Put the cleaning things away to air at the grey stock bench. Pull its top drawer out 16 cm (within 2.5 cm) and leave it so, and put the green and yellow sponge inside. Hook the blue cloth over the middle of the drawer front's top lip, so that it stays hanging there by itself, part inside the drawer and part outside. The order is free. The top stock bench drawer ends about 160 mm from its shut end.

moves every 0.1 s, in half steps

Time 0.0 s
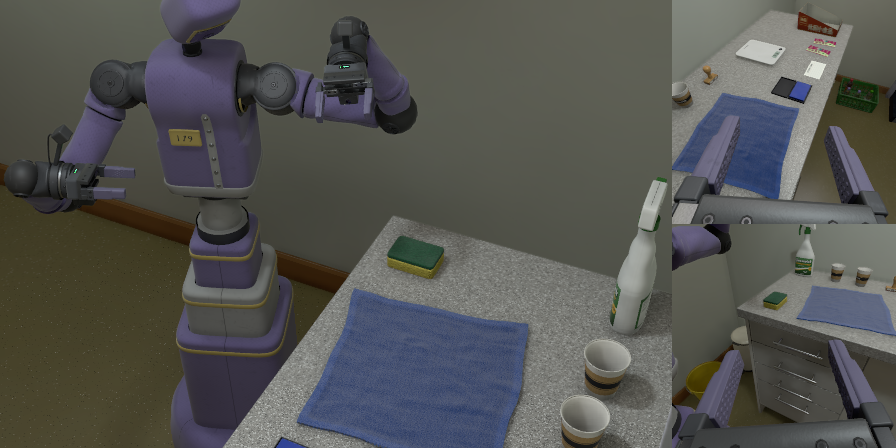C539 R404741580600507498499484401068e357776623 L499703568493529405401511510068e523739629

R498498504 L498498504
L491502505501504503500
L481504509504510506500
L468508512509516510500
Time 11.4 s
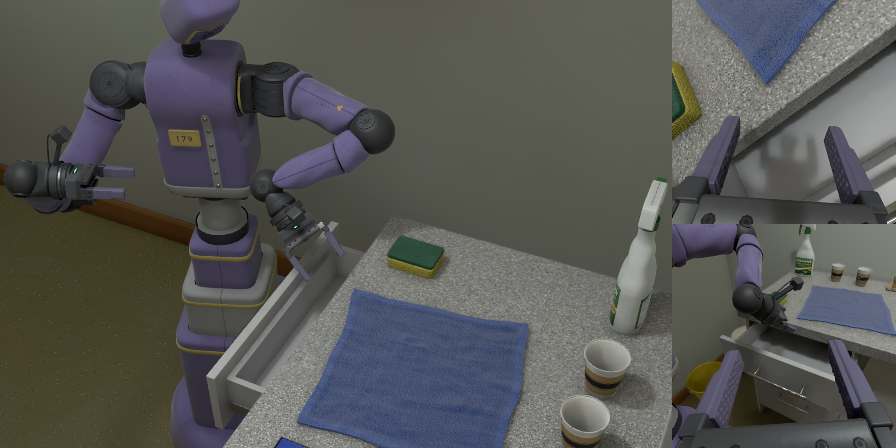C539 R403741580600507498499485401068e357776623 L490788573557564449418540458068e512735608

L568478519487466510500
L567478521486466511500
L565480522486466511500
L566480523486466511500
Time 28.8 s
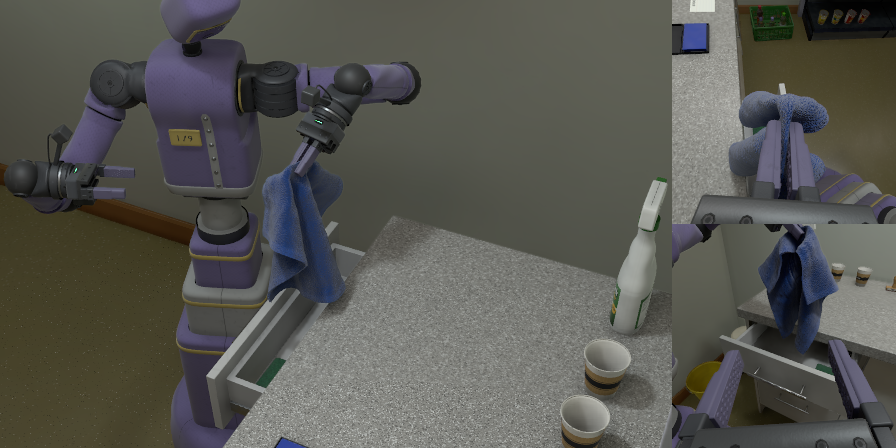C539 R404741580600507498499485401068e357775623 L478730568446555436424500565005e526731643

hold
hold
hold
hold
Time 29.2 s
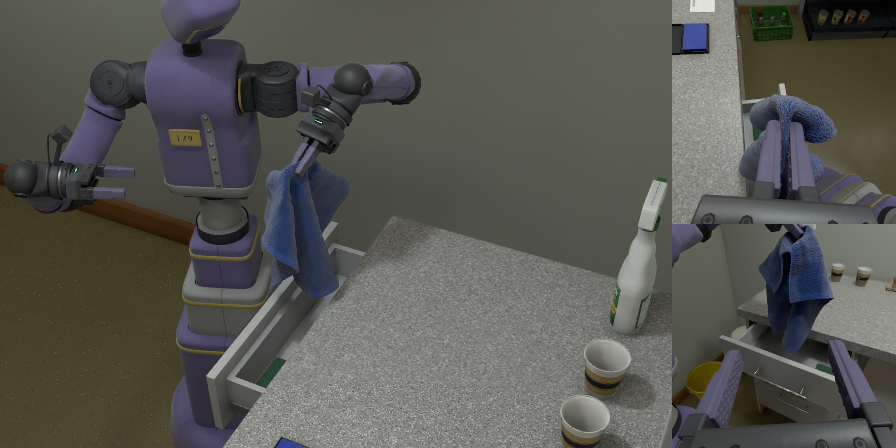C539 R404741580600507498499485401068e357775623 L478730568446555436424500565005e526731643

hold
hold
hold
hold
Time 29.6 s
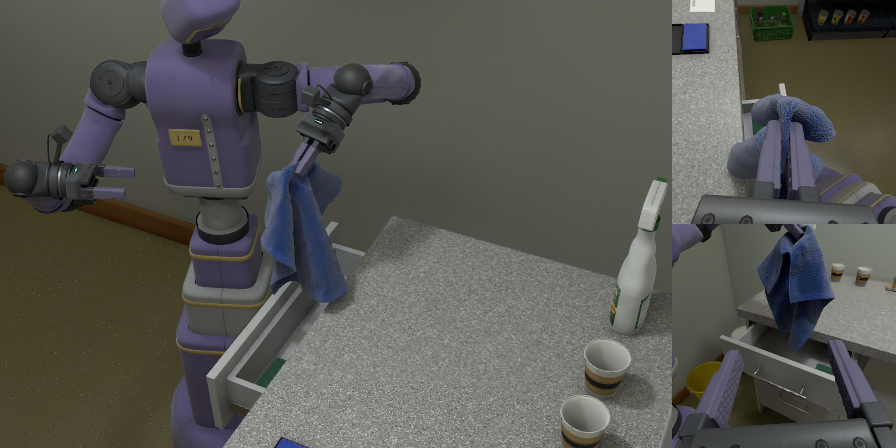C539 R404741580600507498499485401068e357775623 L478730568446555436424500565005e526731643

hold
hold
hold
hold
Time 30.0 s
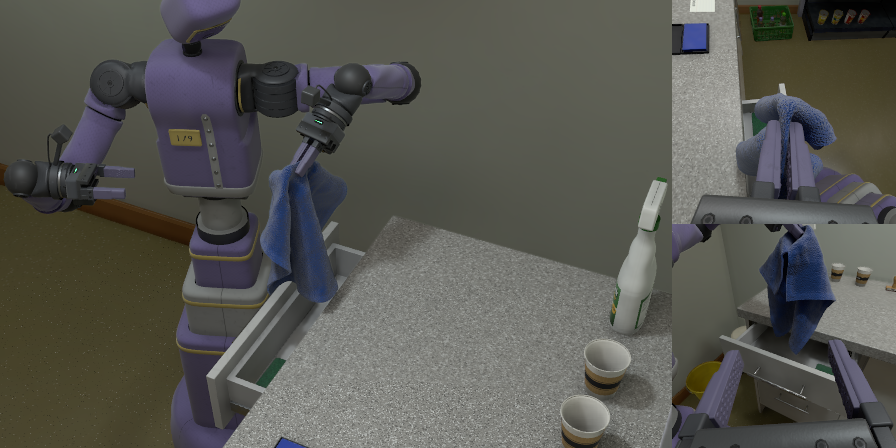C539 R404741580600507498499485401068e357775623 L478730568446555436424500565005e526731643

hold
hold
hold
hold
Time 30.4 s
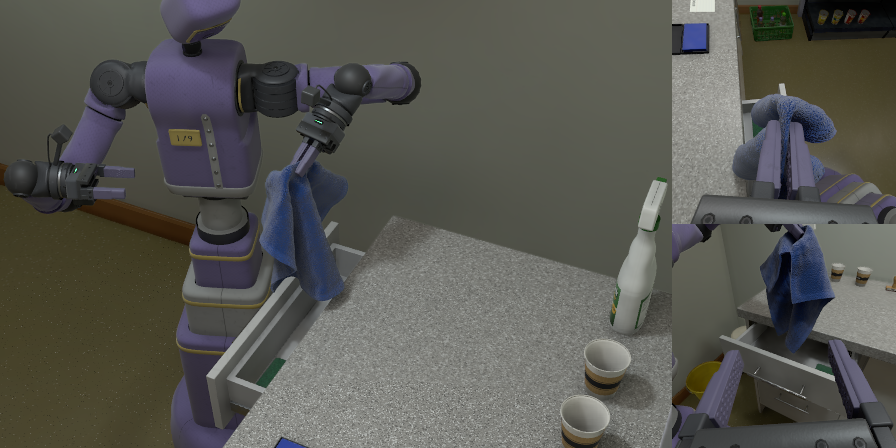C539 R404741580600507498499485401068e357775623 L478730568446555436424500565005e526731643

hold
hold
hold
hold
